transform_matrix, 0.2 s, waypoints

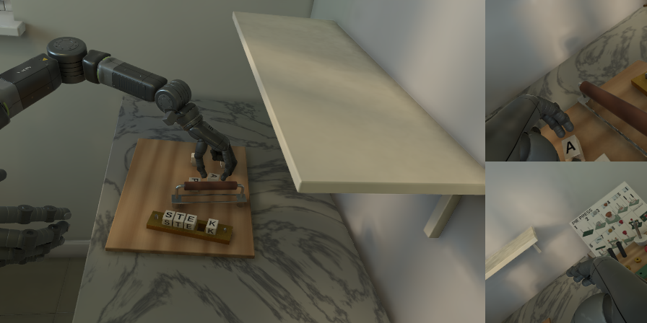R 371 -136 349, 52 78 -35, 83 -56 -1, 96, tips 15 -12 123, 21 106 124, 4 106 125, -13 107 122, -28 104 102. L 603 333 51, 9 -23 -97, -98 14 -13, 36, tips 15 -22 124, 24 -73 125, 6 -73 125, -10 -40 66, -22 -40 59. Base. Camera 578 -512 691, 9 82 -57, 99 -2 13
right matrix: 0.206 0.826 0.524 0.371 0.278 -0.563 0.778 -0.136 0.938 -0.015 -0.346 0.349; gripper: 0.096; thumb: 0.015 -0.012 0.123; index: 0.021 0.106 0.124; middle: 0.004 0.106 0.125; ring: -0.013 0.107 0.122; little: -0.028 0.104 0.102
left matrix: -0.169 -0.981 0.092 0.603 -0.963 0.144 -0.229 0.333 0.212 -0.127 -0.969 0.051; gripper: 0.036; thumb: 0.015 -0.022 0.124; index: 0.024 -0.073 0.125; middle: 0.006 -0.073 0.125; ring: -0.010 -0.040 0.066; little: -0.022 -0.040 0.059
base: 0.000 0.000 0.000

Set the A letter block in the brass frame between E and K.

right matrix: 0.205 0.826 0.524 0.371 0.278 -0.563 0.778 -0.136 0.939 -0.014 -0.345 0.348
left matrix: -0.154 -0.984 0.091 0.603 -0.966 0.131 -0.222 0.333 0.206 -0.122 -0.971 0.045; gripper: 0.029; thumb: 0.015 -0.026 0.124; index: 0.024 -0.068 0.125; middle: 0.006 -0.068 0.125
